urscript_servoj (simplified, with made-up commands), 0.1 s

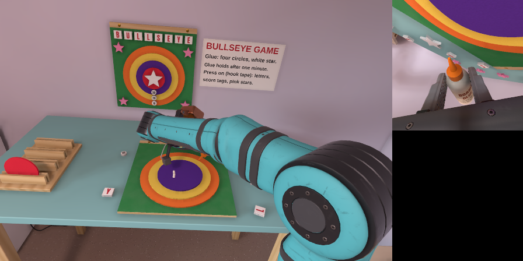R joints -49 3 111 -54 92 81, 547 290 97, 44 -73 -53, 50 69 -52, 36. Camera -145 188 600, 84 18 -52, 25 -96 8
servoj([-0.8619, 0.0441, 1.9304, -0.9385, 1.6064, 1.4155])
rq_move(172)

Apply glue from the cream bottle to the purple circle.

servoj([-0.7924, -0.0080, 1.9658, -0.9859, 1.4505, 0.8588])
rq_move(255)
